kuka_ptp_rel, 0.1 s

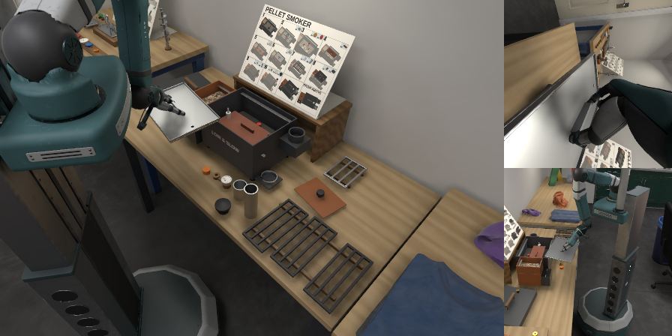R joints -70 66 132 -75 -60, 225 395 1005, 66 30 -69, -41 91 0, 43, tips 16 7 125, 16 85 125, 6 45 63. Torso joints 923. Base. Camera 317 -589 1658, 12 70 -70, 99 -17 1

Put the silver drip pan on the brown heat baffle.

PTP_REL {A1 -0.19, A2 -0.01, A3 0.05, A4 -0.05, A5 0.05}
GRIP(28.2)
SET_base({forward 17.1, left -0.2, turn_left -1.78})
